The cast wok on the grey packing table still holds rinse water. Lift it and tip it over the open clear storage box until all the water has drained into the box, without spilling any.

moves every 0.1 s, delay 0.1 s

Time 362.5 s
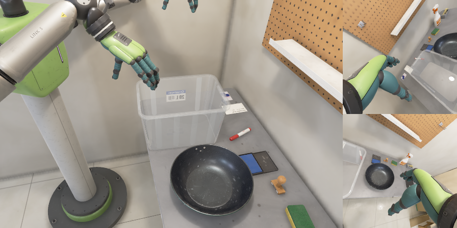C542 R474591387500600500597500475096t515488623i521606624m504606625r487607622l472604602e395576337 L507578492500600500403500525096t515512623i521394624m504394625r487393622l472396602e455581560

hold
R501504499500499499500t500506501i500494501m500494500r500494500l500496502
R502511497499497497500t500511501i500489501m500488500r500488500l500491504
R505523493498495495500t500511501i500488501m500488500r500488500
R508535489498493492500t500512500i500488500m500488500r500488500l500496502
R510543487498490489500t500512500i500489500m500488500r500488500l501494503
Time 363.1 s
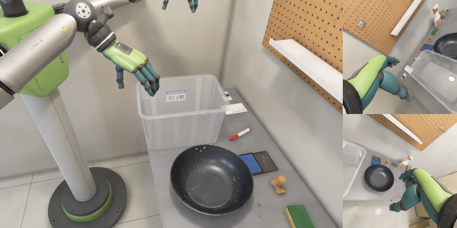C542 R477601384508600497598492482075t515501624i521591626m504592625r488592622l472596606e391583333 L507578492500600500403500525096t515512623i521394624m504394625r487393622l472396602e455581560

R510546486497489488500t500512500i500490500m500488500r500488500l501489503
R510548486497490488500t500512500i500489500m500488500r500488500l500485502e475527486
R511549486497489488500t500506500i500494500m500493500r500495500l500491500
R511548485497489488500t500509499i500496499m500498499r500495500l500494500
R511549485498489488500t500499500i500497500m500498500l500498500
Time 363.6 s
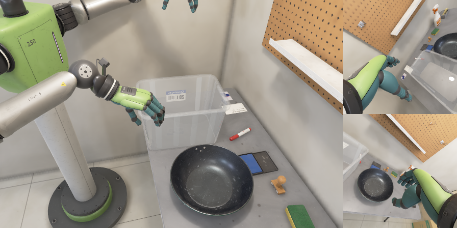C542 R483627376530595495595470504045t515517624i521577625m504577625r488578622l473580609e378598326 L507578492500600500403500525096t515512623i521394624m504394625r487393622l472396602e455581560

R511549485498489488500t500503500i500497500m500497500r500497500l500496500
R512549485497490488500t501510499i500494500
R512549485497490487500t502526494i500487497m500493498e488523500
R511548485497489487500t500502500i500498500m500499500
R511549485497489488500t499490502i500505501
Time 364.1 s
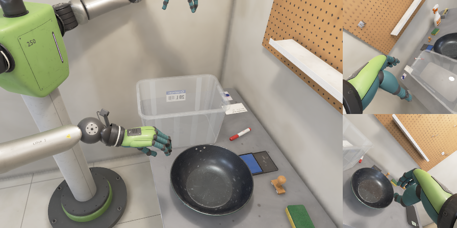C542 R490653368552586497583450525020t516534622i521566624m504571624r488575622l472576609e370612325 L507578492500600500403500525096t515512623i521394624m504394625r487393622l472396602e455581560

R512548486497489488500
R512549486497489488500
R511548485498489488500
R510545486498490488500
R510541487497491489500
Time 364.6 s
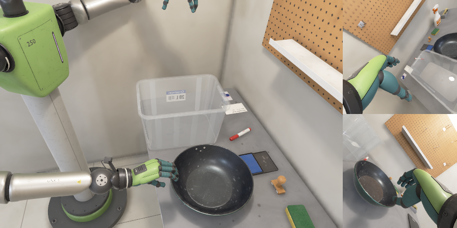C542 R497680360569573506564437544038t515520625i521574626m504574625r488575622l472576609e370635333 L507578492500600500403500525096t515512623i521394624m504394625r487393622l472396602e455581560

R508530491498494492500
R505520494499496495500
R502510497
R501503499
hold
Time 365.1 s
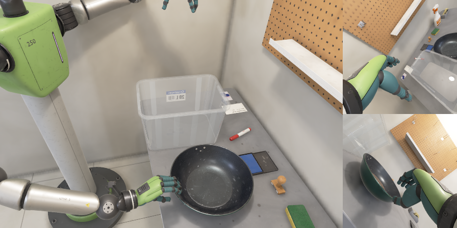C542 R499689357574567509555433550039t515520625i521574626m504574625r488575622l472576609e374642339 L507578492500600500403500525096t515512623i521394624m504394625r487393622l472396602e455581560

R500500500500500500500
R500500500
hold
R503503501
R506510502
R510518505
R513525507
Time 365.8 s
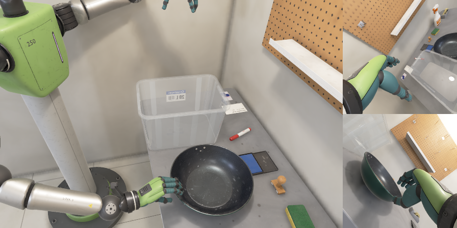C542 R502694358574567509555433550039t515520625i521574626m504574625r488575622l472576609e378645342 L507578492500600500403500525096t515512623i521394624m504394625r487393622l472396602e455581560

R514529508
R514530508
R512527508
R510522507
R507515504
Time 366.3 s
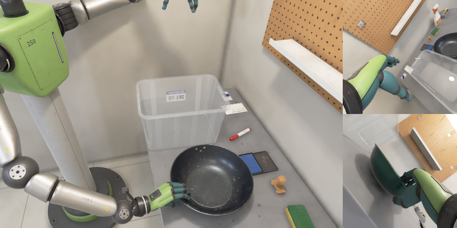C542 R509708362574567509555433550039t515520625i521574626m504574625r488575622l472576609e390652355 L507578492500600500403500525096t515512623i521394624m504394625r487393622l472396602e455581560

R504509503
R502505502
R501502500
hold
hold
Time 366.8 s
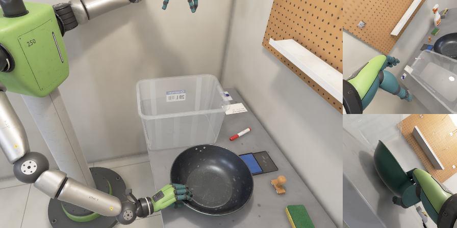C542 R510711363574567509555433550039t515520625i521574626m504574625r488575622l472576609e392652358 L507578492500600500403500525096t515512623i521394624m504394625r487393622l472396602e455581560

Rt500505500i500496500m500497500r500496500l500496500
Rt500506500i500494500m500495500r500495500l500495500
Rt500506500i500494500r500495500l500495500
Rt500505500i500494500m500495500r500495500l500495500
Rt500505500i500494500m500495500r500495500l500495500
Rt500505500i500494500m500495500r500495500l500495500
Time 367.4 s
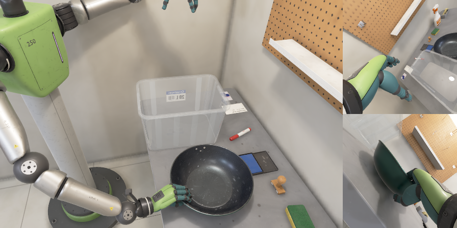C542 R510711363574567509555433550022t515528625i521564626m504566625r488567622l472568609e392652358 L507578492500600500403500525096t515512623i521394624m504394625r487393622l472396602e455581560

Rt500505500i500494500m500495500r500495500l500495500
Rt500505500i500494500m500495500r500495500l500495500
Rt500505500i500494500m500495500r500494500l500495500
Rt500505500i500494500m500495500r500494500l500495500
Rt500505500i500499500m500495500r500494500l500495500
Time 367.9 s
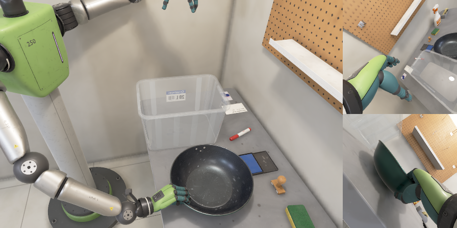C542 R510711363574567509555433550007t515535625i521557626m504559625r488559622l472561609e392652358 L507578492500600500403500525096t515512623i521394624m504394625r487393622l472396602e455581560

Rt500505500m500495500r500494500l501500500
Rt500506500i500501499m500495500r500495500l501501500
Rt500502499i500497499m500499500r500499499l501499500
Rt501515494i499490497m500497498r501495498l500499500
R499499499501500499500t503528486i499484494m500494496r501494497l500498499
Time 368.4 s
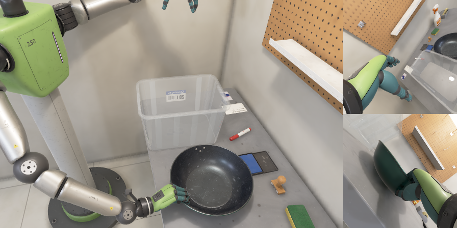C542 R510711363574567509555433550000t515541624i521554625m504554625r487555622l473560610e392652358 L507578492500600500403500525096t515512623i521394624m504394625r487393622l472396602e455581560

R499497499502500498500t505535481i499481491m501491495r501493497l500497499
R499493498503501497500
R499488499505501495500l500498500
R498486498506500494500m500493496
R497485498506500493500t505536480i502484493
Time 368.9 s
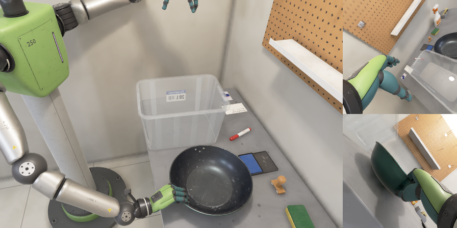C542 R509708362577563512552428546000t515539625i517551624m505551624r488554622l473561610e391653357 L507578491500600500403500525096t515512623i521394624m504394625r487393622l472396602e455581560

R497482498507500492500i502486494m500495497r501495498l500496499
R496476497508499490500i501489495m500497498
R497467495509498489500
R497459493509497491500
R498454491506495493500i500491496m500498499r500496498l498495499
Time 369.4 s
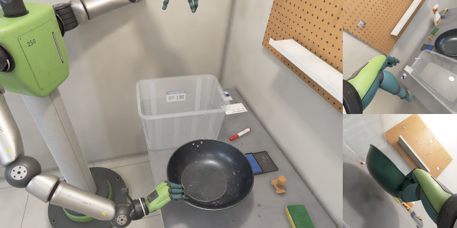C542 R508694360583552520542418539000t514536625i520549623m504550623r488553622l474561610e386652353 L507578492500600500403500525096t515512623i521394624m504394625r487393622l472396602e455581560

R499450490504493495500
R501448490503492496500
R502449491503493497500
R503448492503493497500
R503448493502493497500t507540479i501490496m500499500l498495499
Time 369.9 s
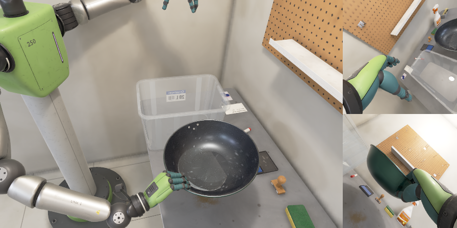C542 R509667356581549532534416542000t514537625i519549623m504550623r487553622l473561610e385639342 L507578492500600500403500525096t515512623i521394624m504394625r487393622l472396602e455581560

R504450494502493497500
R505453494503494498500
R505459495503495497500
R503467496503496497500i499492496l497495499
R502478498503497497500
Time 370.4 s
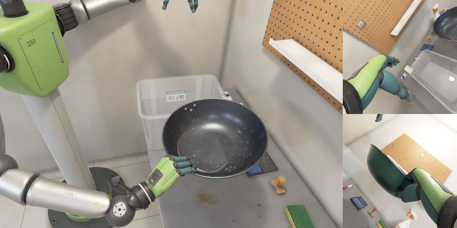C542 R511644353577549541529416545000t515537625i520549624m504551624r487553622l473561610e389627337 L507578491500600500403500525096t515512623i521394624m504394625r487393622l472396602e455581560

R501486498
R500493499
R499496500503500498500
hold
hold
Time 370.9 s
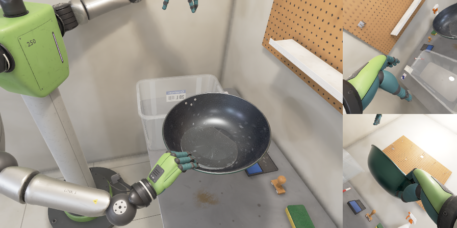C542 R511641353577548542528415545000t515537625i520550624m504551624r487553622l473560610e389625337 L507578491500600500403500525096t515512623i521394624m504394625r487393622l472396602e455581560

Rt507541478l497495499
hold
R499498501502499498500
R498497503
R497494507500497498500
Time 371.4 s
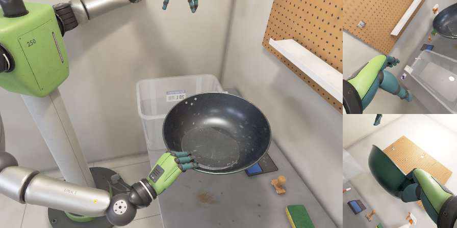C542 R511641353577548542528416546000t515537625i520550624m504551624r487552621l472560610e389625337 L507578491500600500403500525096t515512623i521394624m504394625r487393622l472396602e455581560

R496491511497495499500
R495488515495494500500e500483494
R493485520494492500500e500480493
R491482523492491500500e501481495
R491482525491490501500e502482496
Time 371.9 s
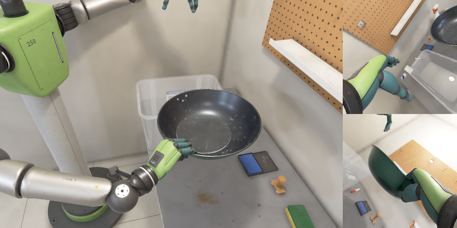C542 R509636361570556544525423559000t515537625i520550624m504551624r487552621l472560609e389618334 L507578492500600500403500525096t515512623i521394624m504394625r487393622l472396602e455581560

R491482526491489501500e504481498
R491481527490489501500t507541478i500492497m499500500l497494499e506480499
R491481526490490501500e506480500
R491481526491491501500e507481501
R492482525491491501500e507481503
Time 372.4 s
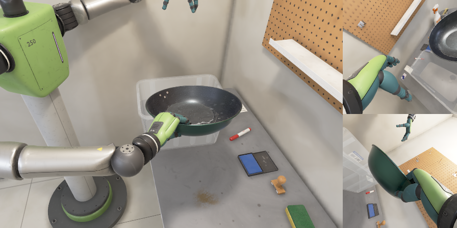C542 R504627377557571540514443581000t515537625i520550624m503551624r487552621l472560610e392603333 L507578491500600500403500525096t515512623i521394624m504394625r487393622l472396602e455581560

R493483523491492501500e508482504
R494483521491494500500e507482504
R495483520492496499500e506482504
R496484518492497499500e505482504
R496484517492498499500e505482505
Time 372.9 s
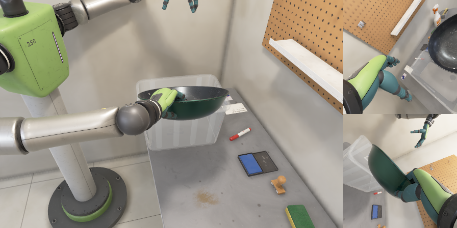C542 R501620388552581528506464593000t515537625i520550624m503551624r487552622l472560610e396590335 L507578492500600500403500525096t515512623i521394624m504394625r487393622l472396602e455581560

R497485515492499498500e505483505
R498486515491500497500e505482506
R498486515491500497500t507541477i500492497m501500500l497493499e505481507
R498486515492500498500e506482508
R498486516492500498500e507481510
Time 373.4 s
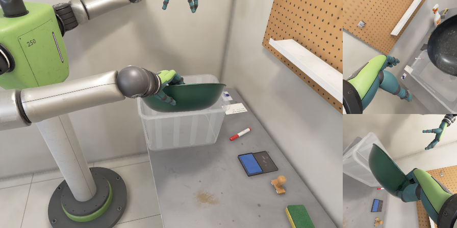C542 R500613396553584510504486599000t516538625i521551624m504552624r487553622l472559610e399578339 L507578492500600500403500525096t515512623i521394624m504394625r487393622l472396602e455581560

R498488516491500498500t506541477m500499500l498492498e507481511
R498489516491500498500e507481512
R498489516491500498500e507480514
R498489516491500497500e507481515
R498489517490499497500e508481517
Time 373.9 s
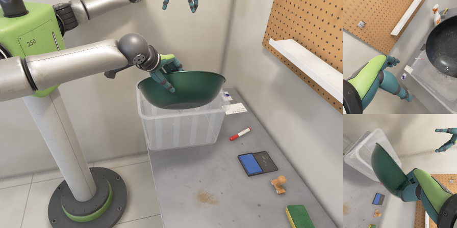C542 R500608404554584491504508600000t517539625i521552625m504552625r487553622l472558610e402566346 L507578492500600500403500525096t515512623i521394624m504394625r487393622l472396602e455581560

R498490518490499498500e509480519
R498491519489500498500t504539478i499489496m500498499l498493498e509479522
R498491521488500498500e509479525
R497491524488499497500i499487494e510478528
R497493526487499497500e510478532
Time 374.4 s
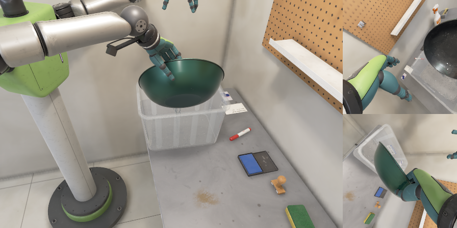C542 R500604415556578471503533594000t517541624i522553626m504552625r487553622l472556610e407553359 L507578492500600500403500525096t515512623i521394624m504394625r487393622l472396602e455581560

R497494526486499498500e511480535
R498495527486499498500t502536479m501496498l499494498
R498496528486499498500
R498496526486498498500
R498496523488498498500t501535479i497484493l500495499
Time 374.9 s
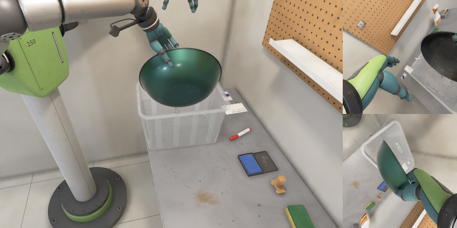C542 R499601429558566452501559581000t518543624i523555626m505553625r487553621l472554609e412543379 L507578492500600500403500525096t515512623i521394624m504394625r487393622l472396602e455581560

R498497518491499498500
R499498511494500499500
R499498506497500500500t501534480i498482492m500495497l501494498
hold
R500498500500500499500
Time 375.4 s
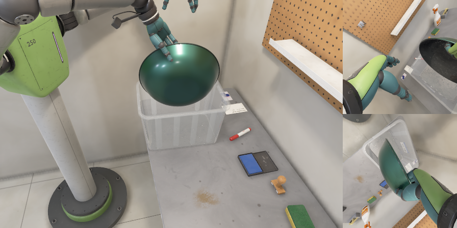C542 R499601435558560445501567574000t519543624i526555626m504553625r487552621l473554610e414541388 L507578492500600500403500525096t515512623i521394624m504394625r487393622l472396602e455581560

Rt499534480i494484493m500496498
hold
Rt498533480i495482492l501494498
Rt499532482i499479491m500494498
R499499501i502477490l503496498
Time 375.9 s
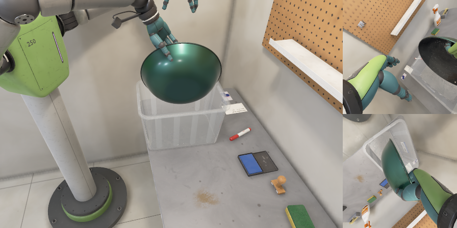C542 R499601434558560445501567574000t518545623i516556626m504554625r487552621l472552609e414541388 L507578492500600500403500525096t515512623i521394624m504394625r487393622l472396602e455581560

Rt498530482i503476489m501493497
Ri500477490l502496498
Rt497531482i500478490l501496498
hold
Rt495530482
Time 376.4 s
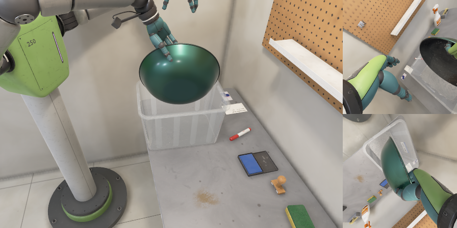C542 R499601435558560445501567574000t519545623i520556626m505554625r487552621l473553609e414541388 L507578492500600500403500525096t515512623i521394624m504394625r487393622l472396602e455581560

hold
hold
hold
hold
Rt494530483l501497499
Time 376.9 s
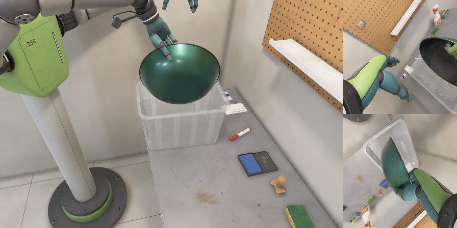C542 R499601435558560445501567574000t519545623i520556626m505554625r487552621l473553609e414541388 L507578492500600500403500525096t515512623i521394624m504394625r487393622l472396602e455581560

hold
hold
hold
hold
Rt493530483i500477490
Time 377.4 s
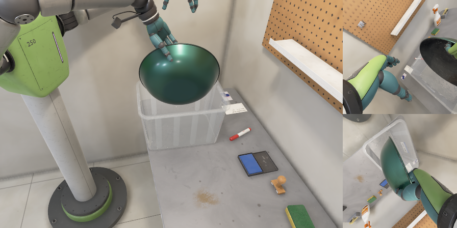C542 R499601435558560445501567574000t518545623i520556626m505554625r487553621l473553609e414541388 L507578492500600500403500525096t515512623i521394624m504394625r487393622l472396602e455581560

hold
hold
hold
hold
Rt492530482i500477489
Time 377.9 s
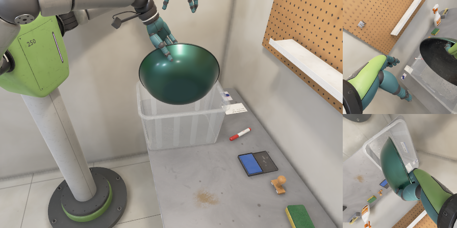C542 R499601435558560445501567574000t518544623i519556626m505553625r487553621l473553609e414541388 L507578492500600500403500525096t515512623i521394624m504394625r487393622l472396602e455581560

hold
hold
Ri498479490
hold
Rt491530482i497481491r501496499
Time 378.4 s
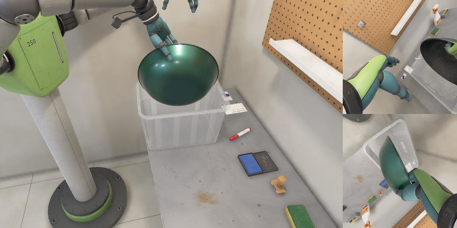C542 R499601435558560445501567574000t518544624i524555626m505553625r487553622l473554609e414541388 L507578492500600500403500525096t515512623i521394624m504394625r487393622l472396602e455581560

Ri495483492
R499498500500500500500i494485494
Ri495484493r501495498l503494497
Rt496530483i498479490
hold
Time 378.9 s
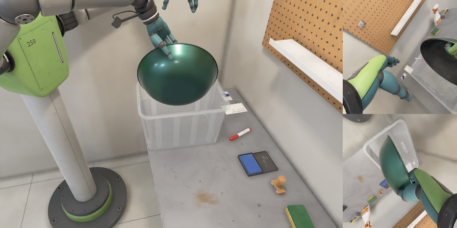C542 R499601434558560445501568574000t514543623i523556626m505554626r488553622l473554609e414541388 L507578492500600500403500525096t515512623i521394624m504394625r487393622l472396602e455581560

Ri497480491l502496498
Ri496483492l502496498
Ri497481491
hold
R500499500t497530484r500495498l501497499
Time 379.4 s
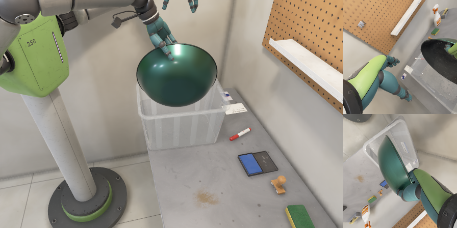C542 R499601434558560445501568574000t513543623i521555626m505554626r488553622l474556609e414541388 L507578492500600500403500525096t515512623i521394624m504394625r487393622l472396602e455581560

hold
Rt498530484i498479490m500492496l501497499
hold
hold
Rt498530484i496482492r501494497l500497499
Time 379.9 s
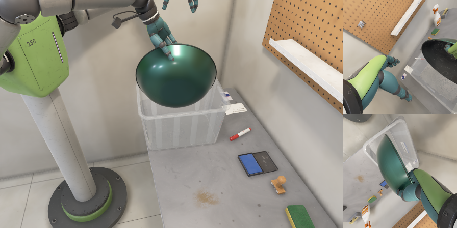C542 R499601434558560445501568574000t513542624i524554626m504554625r487554623l474557609e414541388 L507578492500600500403500525096t515512623i521394624m504394625r487393622l472396602e455581560

hold
hold
Rt499530484i497480491
hold
hold
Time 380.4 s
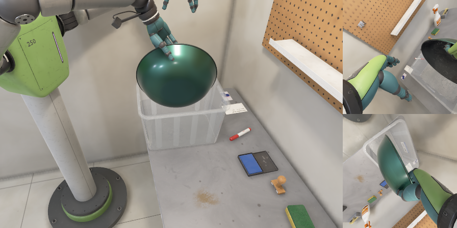C542 R499601434558560445501568574000t513543624i523555626m504554625r487554622l473556609e414541388 L507578492500600500403500525096t515512623i521394624m504394625r487393622l472396602e455581560

hold
Rt500530484l500496499
hold
R499498498502500499500
R500498494504501499500
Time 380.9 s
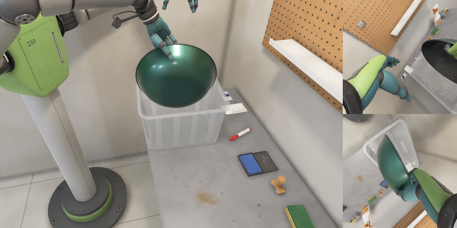C542 R499601434558560445501567574000t514543624i523555626m504554625r487554622l473556609e414541387 L507578492500600500403500525096t515512623i521394624m504394625r487393622l472396602e455581560

R501499486508501500500
R501499480512502500500t501530485
R501499474516502499500
R501499470518503499500
R501500468519503500500
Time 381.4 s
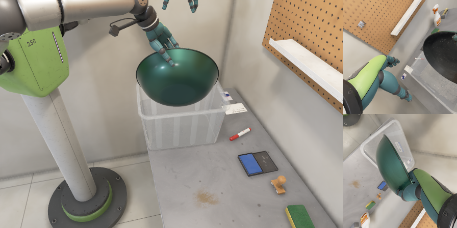C542 R499601423557571458504548588000t514542624i523554626m504553625r487554622l473557609e410546370 L507578492500600500403500525096t515512623i521394624m504394625r487393622l472396602e455581560

R502501467519502500500t502531484
R502503466520502500500
R502505464520502500500
R501508463520501500500
R501511463520500500500
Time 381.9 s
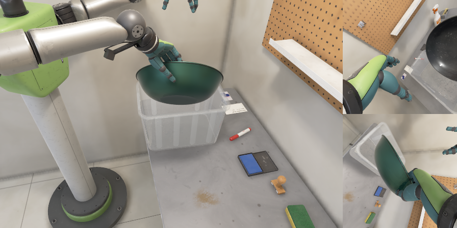C542 R500605404556581483508515599000t514542624i523553626m504553625r487554622l473557609e402562348 L507578492500600500403500525096t515512623i521394624m504394625r487393622l472396602e455581560

R502513462520500501500
R503515461520500501500
R503516463520501500500t503532483m500494496l499494498
R503517463520503500500
R505518465519505499500
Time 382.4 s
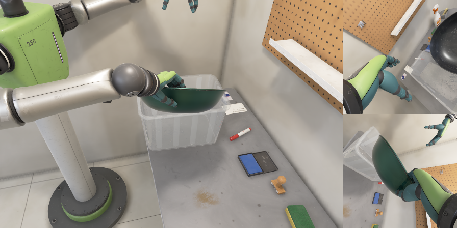C542 R501614384555583511510481598000t514540624i523551625m504552624r487554622l473558610e395583335 L507578492500600500403500525096t515512623i521394624m504394625r487393622l472396602e455581560

R506519467519507498500t504533483i497484492m501495498
R507519470518509498500
R507519471518510498500
R508519474517511498500t506535482m500497498
R508520474517512498500
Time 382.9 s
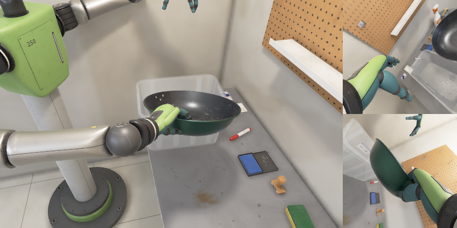C542 R505626368561575525524452584000t512538625i518550624m504551624r487553622l473559610e390599331 L507578492500600500403500525096t515512623i521394624m504394625r487393622l472396602e455581560

R508523476516512497500
R507527478516512497500
R505537481515513497500
R503544485513513497500t508536482i501487494m500498499r501496498l498494498
R499549493509511497500
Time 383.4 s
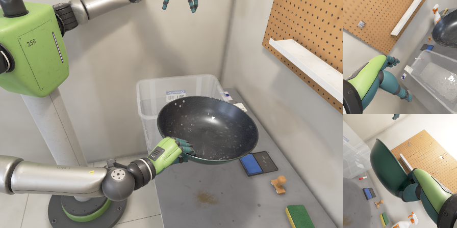C542 R509644356570566527540433562000t512538625i517550624m504551624r487552622l472558609e386617332 L507578491500600500403500525096t515512623i521394624m504394625r487393622l472396602e455581560

R497551500505508498500
R496551505503507498500i503486493r500497499
R495552508502507498500
R495552508502507498500
R496551509502507498500
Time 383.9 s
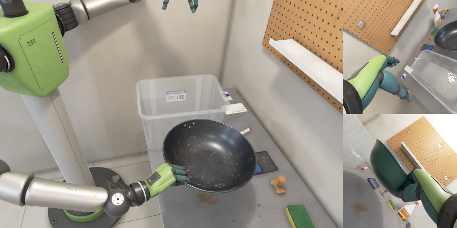C542 R507674357574565518548431554000t512538625i517550624m504551624r487552622l472558609e382635338 L507578492500600500403500525096t515512623i521394624m504394625r487393622l472396602e455581560

R497551510502507499500t509537481l498494499
R498549510501507499500
R498543509500505499500
R498536507500504500500
R499527504500502500500m500499500l498493498
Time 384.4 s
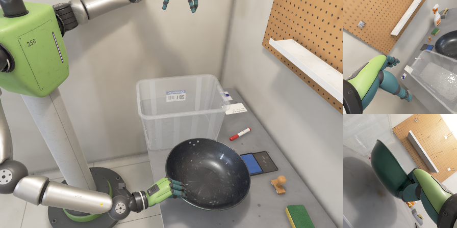C542 R506698361574567510554432550000t513538625i517550623m504551624r487552622l472557610e382649347 L507578492500600500403500525096t515512623i521394624m504394625r487393622l472396602e455581560

R500521503500500500500
R500516501500500500500
R499513500500500500500
R499512500t509537480l497494499
R500509500500500500500
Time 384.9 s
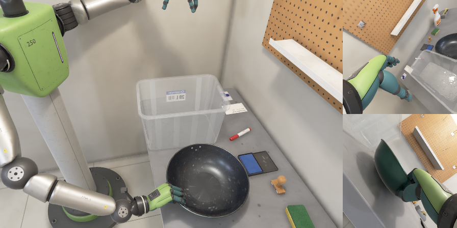C542 R506710362572569508556435551000t514539624i517551624m504551625r487551621l471554609e386653354 L507578492500600500403500525096t515512623i521394624m504394625r487393622l472396602e455581560

Ri502484493
R499502500
Rt507536481i500485493l497495499
Ri496488495
Rt503534483i495489495l498496499
